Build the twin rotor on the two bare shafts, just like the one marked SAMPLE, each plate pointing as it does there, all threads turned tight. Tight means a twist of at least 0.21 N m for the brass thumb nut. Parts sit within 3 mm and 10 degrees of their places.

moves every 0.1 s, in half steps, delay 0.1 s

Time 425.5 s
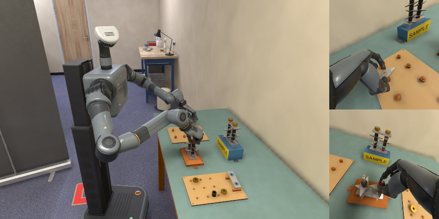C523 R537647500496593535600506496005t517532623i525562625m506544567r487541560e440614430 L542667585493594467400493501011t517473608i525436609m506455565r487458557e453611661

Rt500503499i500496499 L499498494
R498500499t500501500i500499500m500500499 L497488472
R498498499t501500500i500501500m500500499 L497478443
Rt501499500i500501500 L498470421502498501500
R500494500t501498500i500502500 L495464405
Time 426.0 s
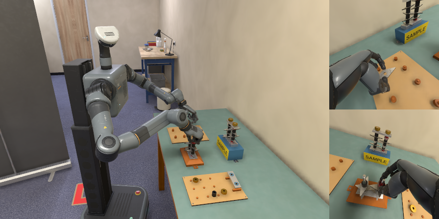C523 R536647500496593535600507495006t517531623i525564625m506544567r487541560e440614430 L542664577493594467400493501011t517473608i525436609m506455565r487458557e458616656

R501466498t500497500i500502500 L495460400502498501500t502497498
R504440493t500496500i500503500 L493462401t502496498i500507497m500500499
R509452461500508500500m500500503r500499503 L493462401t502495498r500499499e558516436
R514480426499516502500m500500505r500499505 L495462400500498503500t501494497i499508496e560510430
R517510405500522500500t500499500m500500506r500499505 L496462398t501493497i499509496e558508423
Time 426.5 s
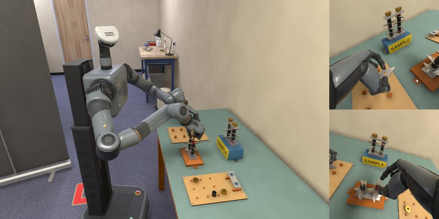C523 R538638494497594535599507491012t517527623i525567625m506544568r487541561e440609427 L541654550493594467400492499012t518474608i525436609m506455564r486457557e474622639

R517532398500526500500t500499500m500500505r500500504 L495462400t501492496i499510495e553504420
R517540398500528500500 L495462402e550498417
R519540402500530500500 L495464405500498500500e546492416
R519540402497530500500m500500501r500500501 L497470419
R518540400497530500500 L497476438502500501500
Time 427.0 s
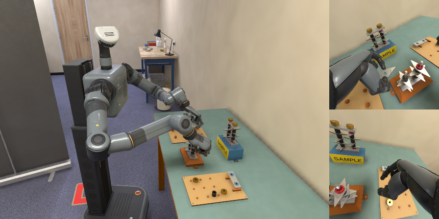C523 R544647467505593535594508466013t517526623i525567625m506544574r487540566e432609425 L540644522492594468400491497012t518474608i525436609m506455564r486457557e487621617

R517540398497530500500 L497486466
R518540400498530499500 L498494490t500495498i499507497
R518542403498530499500 Lt500497498i499505498
R518544409497528500500 L500500503498500499500
R513548431497524500500
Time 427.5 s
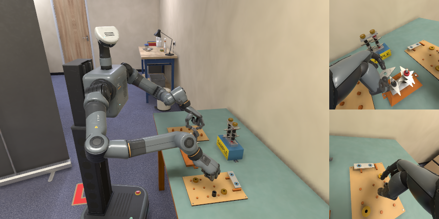C523 R550659439514594532581508441013t517526623i525567625m506544575r487540567e433612427 L540641516492595468401490497012t517473608i525436609m506455564r486457557e488620613

R507548457498520499500
R502530481
hold
R499500502
hold
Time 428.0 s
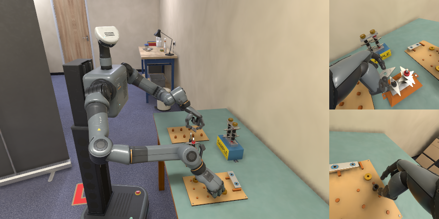C523 R552667430518594530574507433013t517526623i525567625m506544575r487540567e434615429 L540641516492594468400491497011t517473608i525436609m506455564r486457557e488620613

R502502501t500497500i500502500 L498500499
R505516507i500503500 L488502493503502497500
R508530512500502500500e511510509 L476506485502504494500
R508534512 L479508485502504494500
R505530509 L485510490
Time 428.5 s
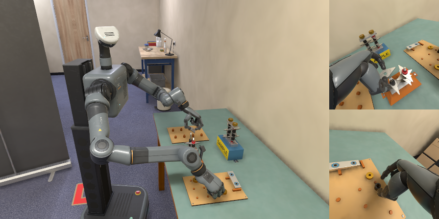C523 R554671432518594529573507432017t517523623i526570625m506544575r487540567e435617431 L537642514494595469400494499011t517473608i525436609m506455564r486457557e488621612

R503518505 L492514494
L498514499
L499508502
L499504502
L500500500
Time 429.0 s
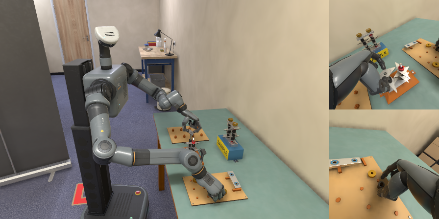C523 R554674433518594529573507432018t517523623i526570625m506544575r487540567e436619432 L535645513495595470400494500011t517473608i525436609m506455564r486457557e487622612

hold
hold
hold
R499500502t500505500i499494500 L500510500
R499502502499498502500 L500522500
Rt500505500i499494500 L500526500
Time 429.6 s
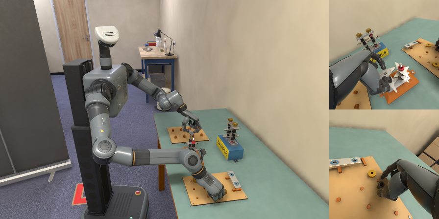C523 R554674433518594529573507432014t517525623i525567625m506544575r487540567e436619432 L536647513495595470400494500011t517473608i525436609m506455564r486457557e486623612

R500500500500500500500t500504500i499494500 L500526500
Rt500504500i500494500 L499526502
Rt500504500i500493499 L499528502
R500500500t500501500i500496499 L500524500e497500503
R500498500t501508498i499491497m500500498r500500498 L500518500
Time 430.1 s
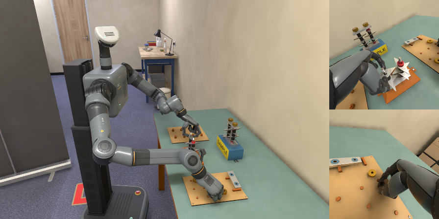C523 R554675433517594529574507433007t517529624i525560626m506544575r487540567e436618432 L535654513495595470400494500011t517473608i525436609m506455564r486457557e485625613

R500484500t502514496i499486495m500500497r500500497
R500468500t502516495i499485494
R500454500t503517495i499483494m500500497r500500497
R500450500m500500497r500500497 L500500500
R502464501m500500497
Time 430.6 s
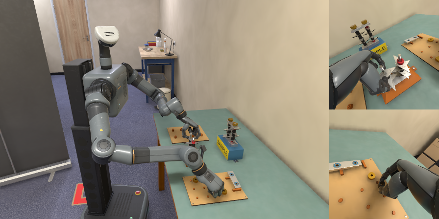C523 R554667433517594529573507433004t515531623i525559625m506544571r487540563e436615430 L535656513495595470400494500011t517473608i525436609m506455564r486457557e485625613

Rm500500497r500500497
hold
Ri499484493m500500497r500500497
R499498504500498500500t504515496m500500497r500501497 Lt501498499i500504498
R496484517500490500500t504514496i499486494m500500497 L500498500t500499500i500501500
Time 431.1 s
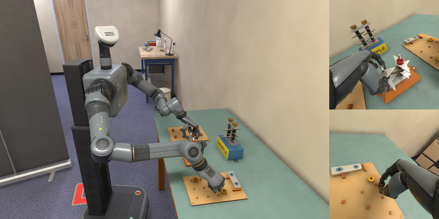C523 R554664433517594529574507433004t515530623i525558625m506544567r487540559e436615429 L536656513495595470400494500011t517473608i525436609m506455564r486457557e485625613

R495470535500478500500t504513497i499487495 L500496500t500501500i500499500
R493460549500470500500m500501498r500501499 Lt500502500i500498500
R493452556500464500500t504512497i499488496r500502499 L499494502t500503500i500497500
R493450559500462500500 L499468502t500502500i500496500m500501504r500502504
R492448560502462501500t504512497 L499438504501500498500m500501507r500503506
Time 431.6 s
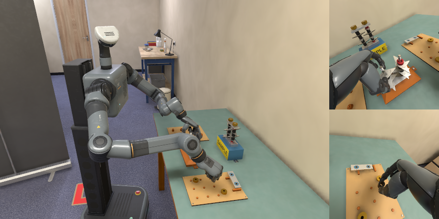C523 R552655445510594532588506453006t516530624i525559625m506545563r486543556e434609426 L535655513494595470400494500015t517476608i526434609m506455564r486457557e485624613

R492450560502462501500e507468488 L495422522m500502508r500502507
R490454562502462501500i499488496 L487422544504500501500t500499500m500500506r500501506
R491456568502462501500t503511497 L478444570510496500500m500500504r500500504
R491460570502462501500 L473470592514492499500m500499503e490488559
R490464569500462500500 L470484602517492498500r500500501
